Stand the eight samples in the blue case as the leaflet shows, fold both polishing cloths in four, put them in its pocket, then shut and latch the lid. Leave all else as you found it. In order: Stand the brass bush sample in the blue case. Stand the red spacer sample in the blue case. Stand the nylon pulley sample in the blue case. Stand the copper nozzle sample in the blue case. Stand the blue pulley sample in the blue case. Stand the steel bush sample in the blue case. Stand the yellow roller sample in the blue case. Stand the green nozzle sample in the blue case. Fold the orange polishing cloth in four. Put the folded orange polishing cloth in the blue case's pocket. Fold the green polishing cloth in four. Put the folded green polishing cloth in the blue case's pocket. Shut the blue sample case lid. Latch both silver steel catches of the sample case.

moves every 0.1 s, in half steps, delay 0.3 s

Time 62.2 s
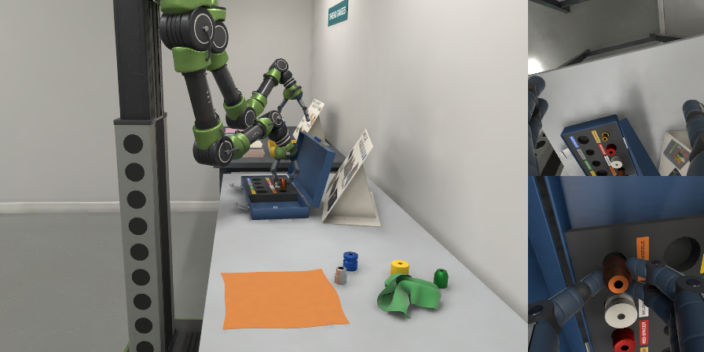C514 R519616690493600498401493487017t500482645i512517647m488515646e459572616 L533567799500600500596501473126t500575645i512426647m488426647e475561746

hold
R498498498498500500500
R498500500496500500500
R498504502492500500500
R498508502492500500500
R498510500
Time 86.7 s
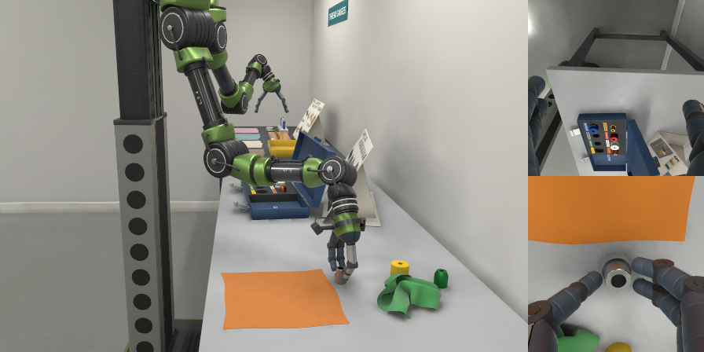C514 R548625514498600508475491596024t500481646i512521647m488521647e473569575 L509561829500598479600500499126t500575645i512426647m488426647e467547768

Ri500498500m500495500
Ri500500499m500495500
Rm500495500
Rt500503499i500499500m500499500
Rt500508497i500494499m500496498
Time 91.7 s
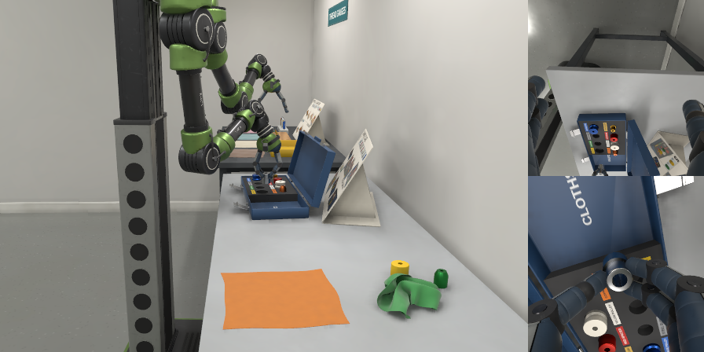C514 R502605680494600499400495506013t500485645i512517646m488513646e452574608 L509561829500598480600500499126t500575645i512426647m488426647e467547768

R477498624502484504500
R477500624502482502500
R477508618502482502500
R481530592502486502500
R486552560
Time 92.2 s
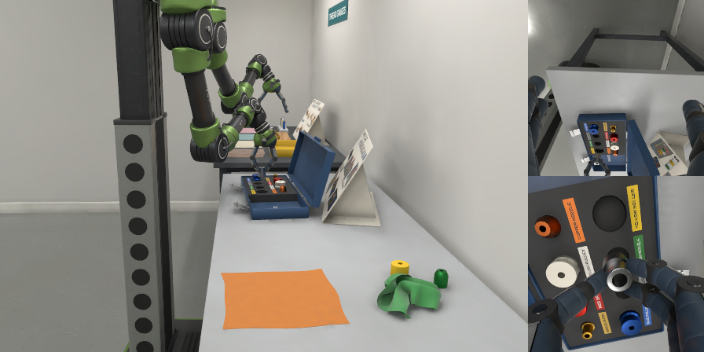C514 R498605706492600498401492494013t500485645i512517646m488513646e457569627 L509561829500598480600500499126t500575645i512426647m488426647e467547768

R492556528
R496546510
Ri500485494
R498512498
hold
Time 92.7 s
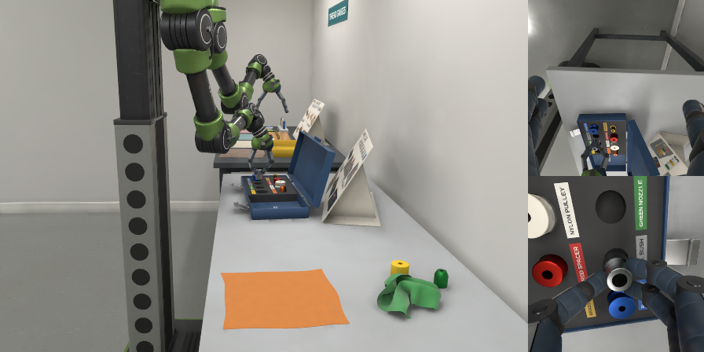C514 R496614719491600498401491488013t500485645i512517646m488513646e458565635 L509561829500598479600500499126t500575645i512426647m488426647e467547768

hold
hold
hold
R496502498
R494504498
R494506500
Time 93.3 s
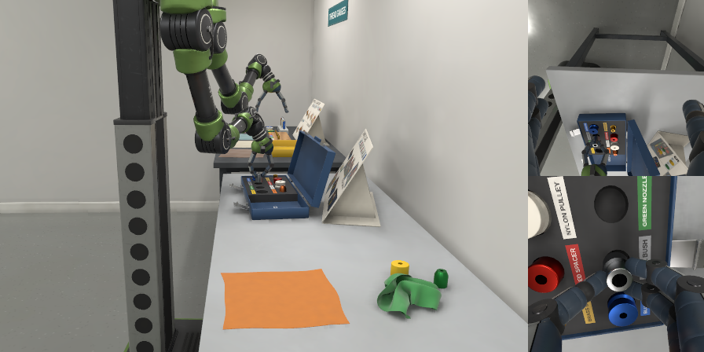C514 R496615719491600498401491488013t500485645i512517646m488513646e458565635 L509561829500598479600500499126t500575645i512426647m488426647e467547768

hold
R498502500
R498504498
R498506498
R498510498
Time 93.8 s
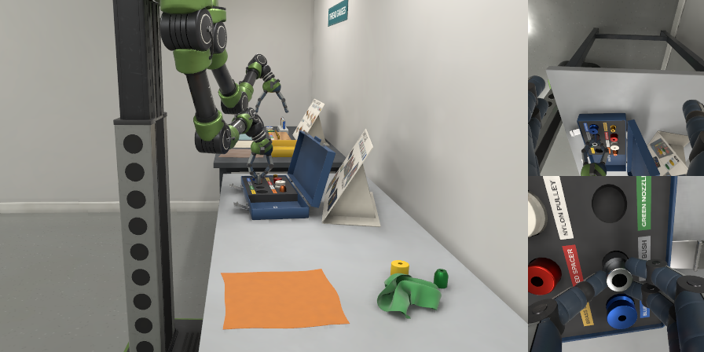C514 R495617719491600498401491488013t500485645i512517646m488513646e458565635 L509561829500598479600500499126t500575645i512426647m488426647e467547768

R498512498
R498512498
R498512498
R498512498
R498510498
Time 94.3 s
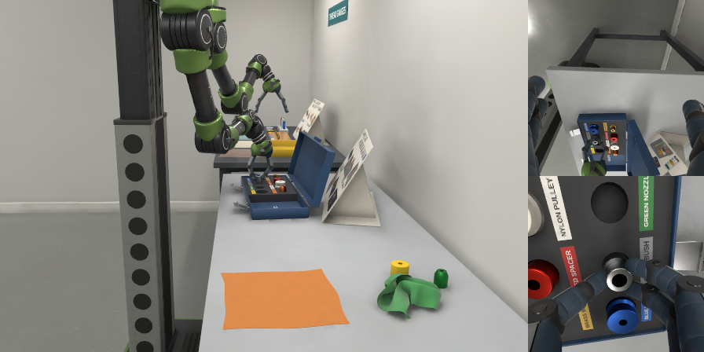C514 R495619719491600498401491488013t500485645i512517646m488513646e458565635 L509561829500598479600500499126t500575645i512426647m488426647e467547768

R498508498
hold
hold
Rt500512496
hold
